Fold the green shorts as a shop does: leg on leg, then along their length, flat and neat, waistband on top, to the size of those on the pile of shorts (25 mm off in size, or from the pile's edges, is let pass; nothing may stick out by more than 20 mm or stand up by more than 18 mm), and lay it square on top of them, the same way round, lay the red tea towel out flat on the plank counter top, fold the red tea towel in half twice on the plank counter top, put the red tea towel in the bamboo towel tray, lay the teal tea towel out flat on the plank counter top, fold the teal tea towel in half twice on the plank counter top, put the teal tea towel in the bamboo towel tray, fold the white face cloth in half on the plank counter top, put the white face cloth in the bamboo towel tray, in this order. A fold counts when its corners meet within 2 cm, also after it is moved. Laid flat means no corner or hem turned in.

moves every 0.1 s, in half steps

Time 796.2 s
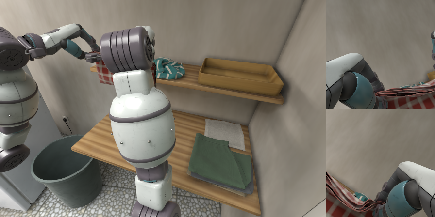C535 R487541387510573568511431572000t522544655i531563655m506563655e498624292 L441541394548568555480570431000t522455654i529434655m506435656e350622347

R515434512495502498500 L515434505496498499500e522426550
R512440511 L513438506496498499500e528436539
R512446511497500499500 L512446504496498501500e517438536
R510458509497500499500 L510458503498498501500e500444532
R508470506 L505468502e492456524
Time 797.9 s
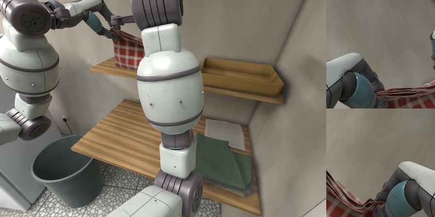C535 R510524393516575564514434574000t522544655i531563655m506563655e514607305 L464524401550570551478567429000t522455654i529434655m506435656e368602368

L511506506 B555471465
B558469463
B558468462
B555469463
B551472466
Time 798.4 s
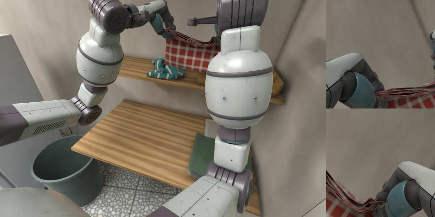C535 R554524397523575562523434572000t522544655i531563655m506563655e549607309 L509525411555571544469567432000t522455654i529434655m506435656e413602391

B545476471
B536481476
B525487483
B513494491
hold
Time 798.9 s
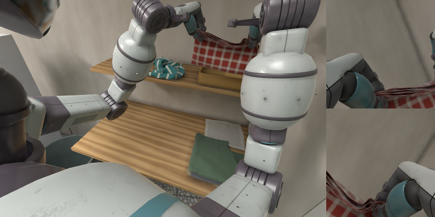C535 R582525397527576560529435570000t522544655i531563655m506563655e570607309 L539525414558571540464567435000t522455654i529434655m506435656e440602402

hold
hold
hold
hold
hold
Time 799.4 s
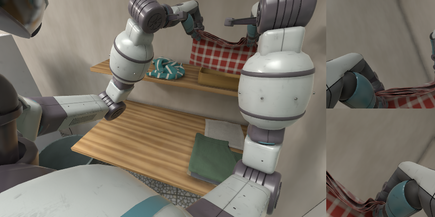C535 R581524397528575560529434570000t522544655i531563655m506563655e569607309 L537525414558571540464567435000t522455654i529434655m506435656e439602401

hold
hold
hold
hold
hold
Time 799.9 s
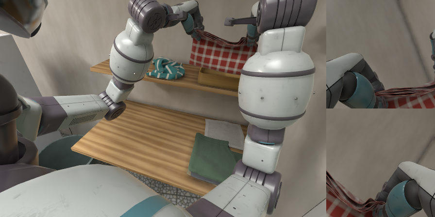C535 R580524396528575560529434570000t522544655i531563655m506563655e569607309 L537525414558571540464567435000t522455654i529434655m506435656e440602401

hold
hold
E493489
E477466
E458437
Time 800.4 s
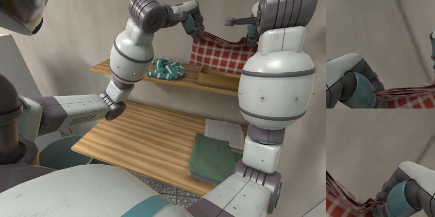C535 R580524396528575560529434570000t522544655i531563655m506563655e569607309 L537525414558571540464567435000t522455654i529434655m506435656e440602401

E445419
E447422
E463446
hold
hold
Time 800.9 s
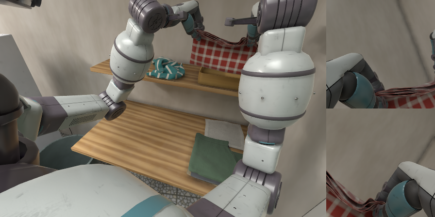C535 R580524396528575560529434570000t522544655i531563655m506563655e569607309 L537525414558571540464567435000t522455654i529434655m506435656e440602401

hold
hold
hold
hold
hold
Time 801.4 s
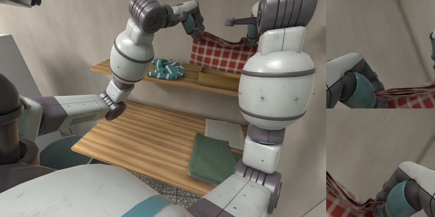C535 R580524397528575560529434570000t522544655i531563655m506563655e569607309 L537525414558571540464567435000t522455654i529434655m506435656e440602401

hold
hold
R506498505 L506498505
R512496513499498502500 L512496513499500502500
R521494524497496503500 L521494521497498500500
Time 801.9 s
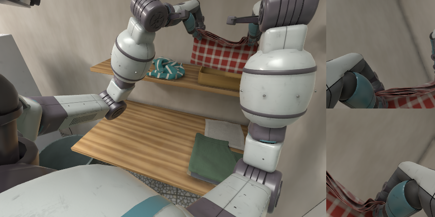C535 R582524398527576559528435570000t522544655i531563655m506563655e570606310 L538524415558571540464566435000t522455654i529434655m506435656e440601402

R528494532497496503500 L526494528497498500500
R532494536499494504500 L532494533496498502500
R535492539499494504500 L534494537e512480505
R538492541499494504500 L535492539496498502500e500468516
R537494543496494505500 L534494540e487462524
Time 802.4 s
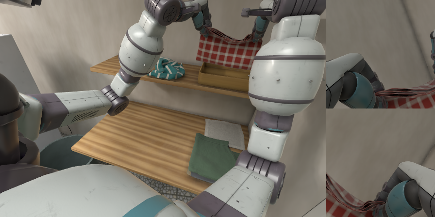C535 R591522408520578559527438573000t522544655i531563655m506563655e571601313 L547523424556574538464563432000t522455654i529434655m506435656e443596403

R536494544497494503500 L533494542497498500500e493466518
R536496544499494504500 L533498542494498500500e506478508
R535496542499494504500 L533496542
R537498540498494506500 L535496542497500500500
R537498543497496503500 L535496542497498500500
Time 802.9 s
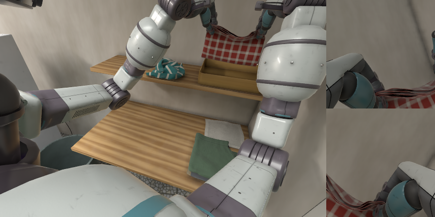C535 R600521419513581557526441577000t522544655i531563655m506563655e572593317 L556522435555575536464560429000t522455654i529434655m506435656e445589405

R537498543497496503500 L533496542496498502500e503468508
R536500544497496503500 L531500543496498502500e489458519
R536498544497498503500 L530498548496500499500e494460516
R536504550496500502500 L535502549494500500500
R540502551496500502500 L540502551494500500500
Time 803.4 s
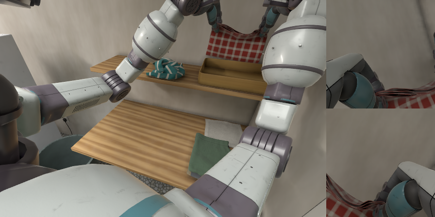C535 R608521430510583555525445579000t522544655i531563655m506563655e572584321 L563522446553578533464557426000t522455654i529434655m506435656e446581408

R543502551496500502500 L543504551496500502500e502460510
R542506550497500500500 L540506551497500500500e495454514
R535506551496502499500e506454508 L532502552497500500500e503462508
R532506549496502499500e514450499 L530506548494500500500
R531506540496502502500e511454502 L528508543494500500500
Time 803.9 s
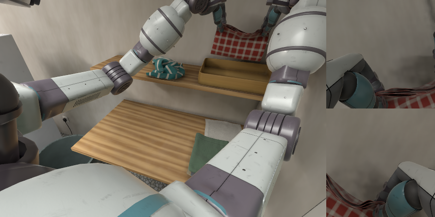C535 R619523444509586550526450582000t522544655i531563655m506563655e574571324 L574524460552580529463552423000t522455654i529434655m506435656e449571409

R528508535496500502500 L525508538497500500500
R519516530 L518518531497500500500
R512516526498500499500 L512516526497500500500
R507530519 L506528521497500500500
R507542517499502502500 L504542517
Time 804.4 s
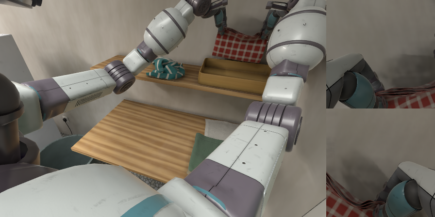C535 R623528451508587548526452584000t522544655i531563655m506563655e573565326 L578529467551582527462549422000t522455654i529434655m506435656e452570408

R507552514 L504552514
R505552510 L505552510
R503544505498500499500 L503542505499500502500
R502530501 L499532502
R498512499 L498514499
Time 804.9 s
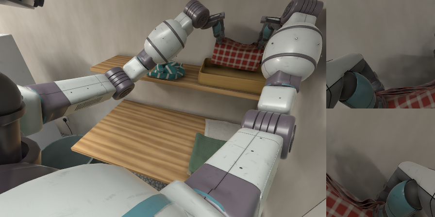C535 R624539453508588547527453584000t522544655i531563655m506563655e572572326 L578540469550582526462549421000t522455654i529434655m506435656e451577407

R498504499
hold
hold
hold
hold
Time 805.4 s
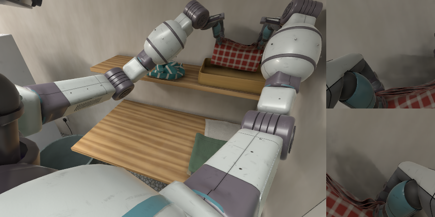C535 R624540453508588547527453584000t522544655i531563655m506563655e572572326 L578540469550582526462549421000t522455654i529434655m506435656e451577407

hold
hold
hold
hold
hold
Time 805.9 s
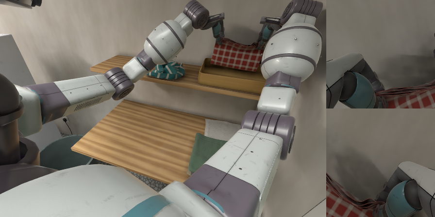C535 R624539453508588547527453584000t522544655i531563655m506563655e572572326 L578540469550582526462549421000t522455654i529434655m506435656e451577407

R500506500 L499506502
R500512500 L499514502
R500522500 L500522500e492510501
R501526498 L501526498498500499500
R500528494499500502500 L498526496
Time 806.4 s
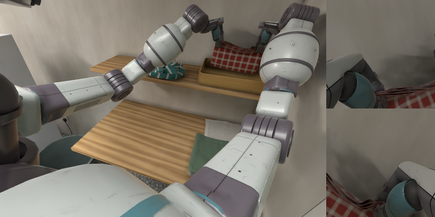C535 R624544453508588547527453584000t522544655i531563655m506563655e572575325 L578545469551582526462548421000t522455654i529434655m506435656e449579407

R496528489496500502500 L495528490496500502500
R493526481496500502500 L492524482496500502500
R490522475495500503500 L490524475495500503500
R491522474495500503500 L490524472495500503500
R491520474493498502500 L492520472494500500500
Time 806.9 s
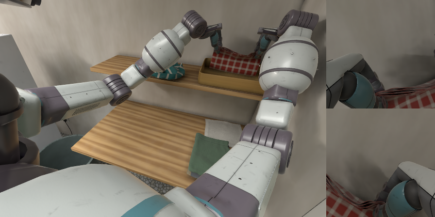C535 R622550447506590543528457586000t522544655i531563655m506563655e573581322 L576551463550584523462545419000t522455654i529434655m506435656e447585406

R491524474 L493524475494500500500
R491522474496500502500 L493524475495500503500
R493524475495500503500 L491520476495500503500
R493520475495500503500 L491522474495500503500
R491526476493500502500 L491524476495500503500
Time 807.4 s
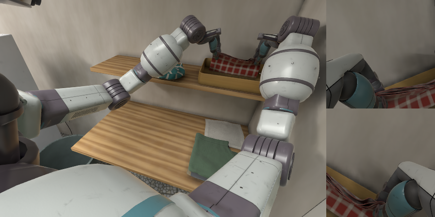C535 R620556440505592539528461588000t522544655i531563655m506563655e574588317 L574557456548586519461540417000t522455654i529434655m506435656e445590405

R491526476493500502500 L491526476493500502500e489514498
R493524478493500502500 L493524478493500502500
R493526478493500502500 L493526478495500503500
R493528478493500502500 L493528478495502503500
R494526479495500503500 L494526479493502502500
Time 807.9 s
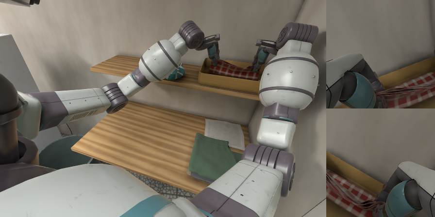C535 R618563434503594534529466590000t522544655i531563655m506563655e574593313 L572564450547587514460535415000t522455654i529434655m506435656e443594404

R493526481495500503500 L493526478493500502500
R492524479493500502500 L492526479493500502500
R493524481493500502500 L493524481495500503500
R495522482495500503500 L495520485496500502500
R496516486496500502500 L496518486496500502500
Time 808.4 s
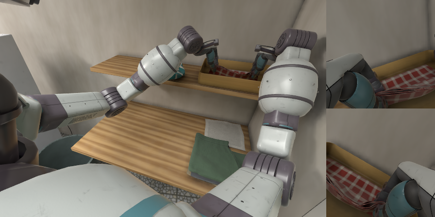C535 R616569430502595530530471591000t522544655i531563655m506563655e575598310 L570570445545588510460531414000t522455654i529434655m506435656e442599402

R498512490 L497514492496500502500
R498506496497500500500 L498504496
hold
hold
hold
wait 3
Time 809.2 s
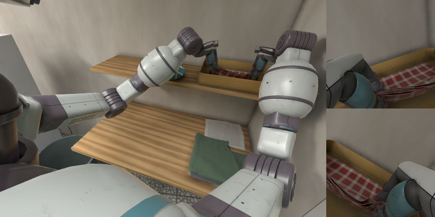C535 R615571428501596528530472591000t522544655i531563655m506563655e575599309 L570571444545589509459529413000t522455654i529434655m506435656e441600402

L500500497
hold
hold
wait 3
R500502497 L498500499
R498502496 L498502496
